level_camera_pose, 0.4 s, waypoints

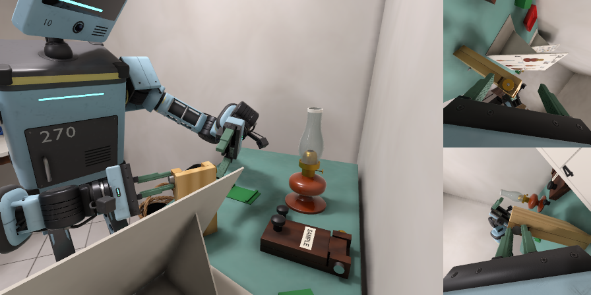R -132 264 521, 88 -1 47, 24 87 -42, 18. L -7 243 582, -35 38 -86, 6 -90 -42, 93. Base. Camera 1283, 0 33 94, 100 1 0
R467566380588499547524587458018 L498561395465538414506410458093 B500500500

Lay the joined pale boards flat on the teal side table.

R467566380588499547524587457000 L486558391496530405451416476110
